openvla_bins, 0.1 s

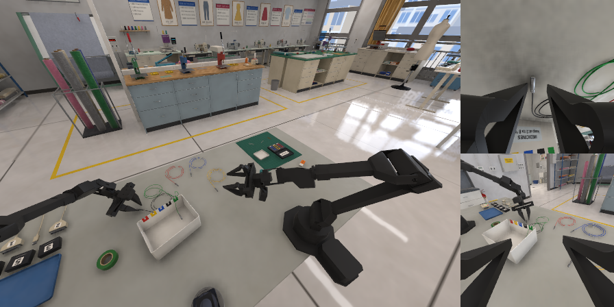R -9 108 608, -92 16 36, 20 -59 78, 66. L -438 256 733, 47 63 61, 16 -75 65, 25. Camera 679, 0 -77 -63

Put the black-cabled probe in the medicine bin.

128 128 128 128 128 128 255 128 129 128 128 127 128 50
